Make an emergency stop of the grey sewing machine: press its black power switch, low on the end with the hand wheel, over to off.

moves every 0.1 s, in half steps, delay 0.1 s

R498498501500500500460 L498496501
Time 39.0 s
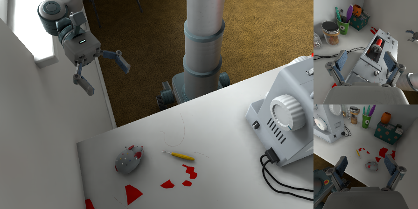C558 R462599329562535430434477429096e459567439 L616583308425536444434466567096e653546417

R507504497501496502460
R523514488503492503460
R540526477506486504460
R556538468509480505460
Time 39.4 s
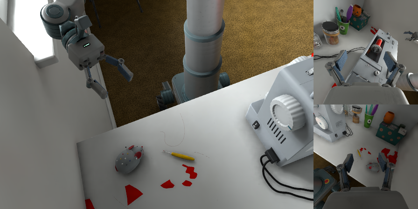C558 R467602326566538435439477424048e458569436 L616582308425536444434466567096e653546417

R566544466511478506460
R570546466512476508470
R574546465510476509500
R575546467510476509500
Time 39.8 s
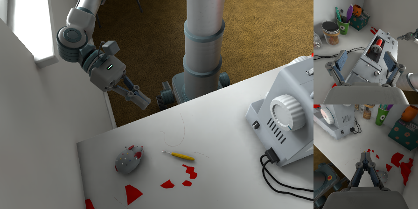C558 R481612319573546449453480414000e456573427 L616582308425536444434466567096e653546417

R575546471512474508500
R577546472512474508500
R576546475512476508500
R578548478510476509500e527516424
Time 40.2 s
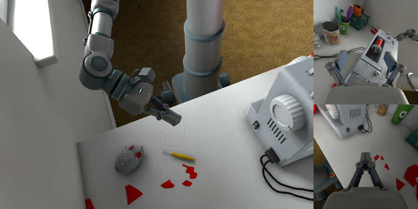C558 R501624312578555471473487405000e457579406 L616583308425536444434466567096e653546417

R580548484510474509500
R582546489512474508500
R578544495512476508500
R574540501510478509500
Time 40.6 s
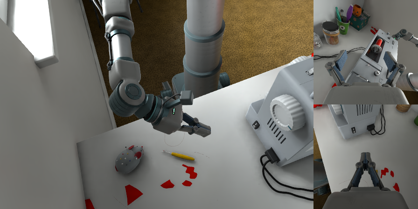C558 R519635309579561491493494400000e463581390 L616583308425536444434466567096e653546417

R564534508508480508500
R554528510507484506500
R541520511506488504500
R528514510503492503500
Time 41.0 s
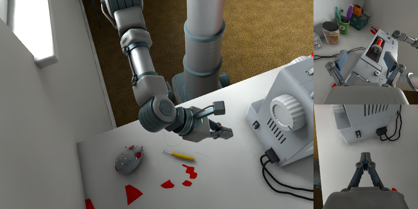C558 R532642311576565504506499400000e470581381 L616583308425536444434466567096e653546417

R514506507501494502500
R504500505
R499496503500500500500
hold
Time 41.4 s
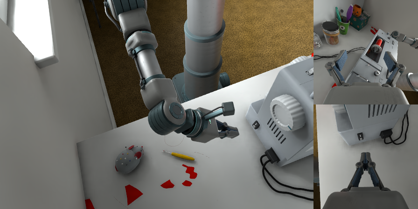C558 R534643311575566507509500400000e471581380 L616583308425536444434466567096e653546417

R498498501
hold
R501498502
R516506508
R532512515
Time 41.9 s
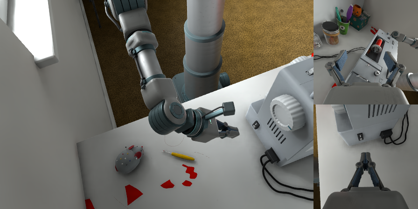C558 R536644312575565507509500400000e472581380 L616582308425536444434466567096e653546417

R539512516
R537508515
R529502512
R520498507
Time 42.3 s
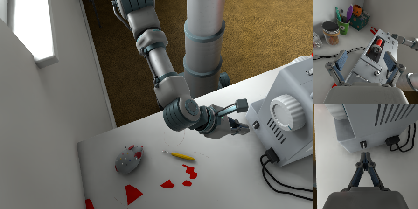C558 R544647315575566506509500400000e477581381 L616583308425536444434466567096e653546417

R516496506
R514496507
R515496509
R517496510
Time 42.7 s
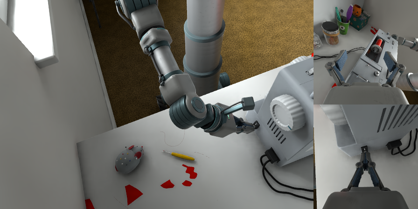C558 R546647315575566506508500400000e478581382 L616582308425536444434466567096e653546417

R516496508
L500498504
hold
hold
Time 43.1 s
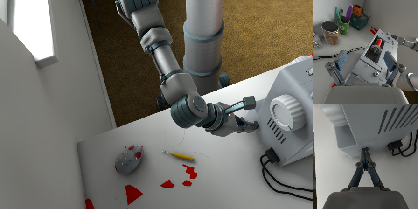C558 R547647316575566506508500400000e478581382 L615582308425536444434467567096e653546417

R496496500
R475496493
R450486490
R432474494500500500540
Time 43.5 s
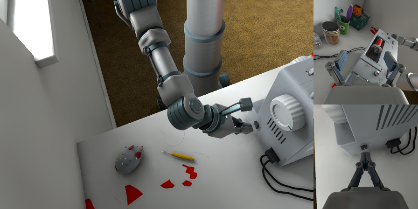C558 R542646314575566506509500400000e475581381 L616583308425536444434466567096e653546417

R424458495500500500540
R424448495502500499540
R434444493501500497540
R448448496499500498540
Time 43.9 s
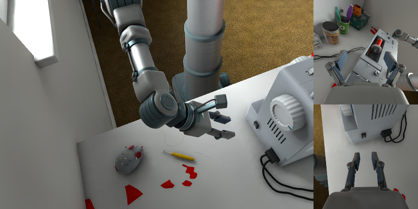C558 R527636313575566506508500400053e465581385 L616583308425536444434466567096e653546417

R471468499500500500540
R490488502502498499528
hold
R500498500500500500500
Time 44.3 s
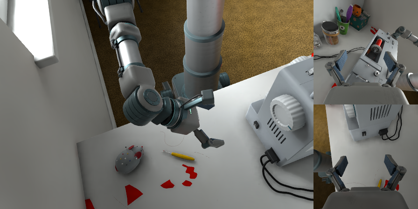C558 R523632313575565507509500400096e463581385 L616583308425536444434466567096e653546417

hold
hold
hold
hold
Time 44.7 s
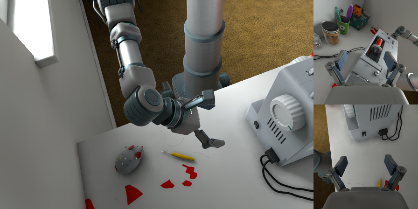C558 R523632313575566507509500400096e463581385 L616583308425536444434466567096e653546417

hold
hold
hold
hold
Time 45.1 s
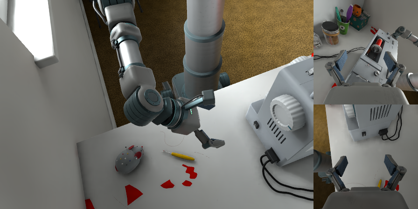C558 R523632313575566507509500400096e463581385 L616583308425536444434466567096e653546417

hold
hold
hold
hold
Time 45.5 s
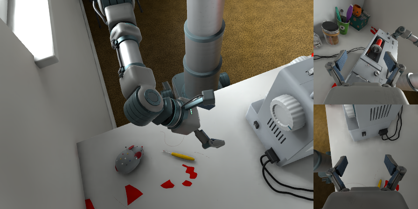C558 R523632313575566507509500400096e463581385 L616583308425536444434466567096e653546417

done
